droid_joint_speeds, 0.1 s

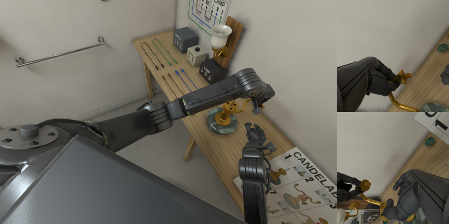R joints -13 10 -16 118 -29 -36 150, 504 -148 1033, 85 52 -1, 45 -74 -50, 12, tips 14 22 90, 15 57 91, 5 37 62, -8 34 55, -18 33 50. L joints 47 -4 -49 77 23 -61 2, 583 -142 1073, 24 -7 -97, -63 75 -21, 0, tips 14 -39 102, 20 -40 105, 4 -35 101, -8 -36 47, -18 -35 43. Torso joints 883. Base. Head 26 57. Camera 116 29 1539, 49 24 -84, 43 -90 0

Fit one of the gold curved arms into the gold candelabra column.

[-0.01, -0.20, 0.00, -0.21, -0.21, 0.18, 0.04, 0.83, 0.000, 0.000, 0.000, 0.000, 0.000, 0.000, 0.000, 0.000, 0.000, 0.000, 0.000, 0.000, 0.000, 0.000, 0.000, 0.00, 0.00, 0.00, 0.00, 0.00, 0.00, 0.00, 1.00, 0.000, 0.000, 0.000, 0.000, 0.000, 0.000, 0.000, 0.000, 0.000, 0.000, 0.000, 0.000, 0.000, 0.000, 0.000, 0.000, 0.000, 0.000, 0.00, 0.00, 0.00]
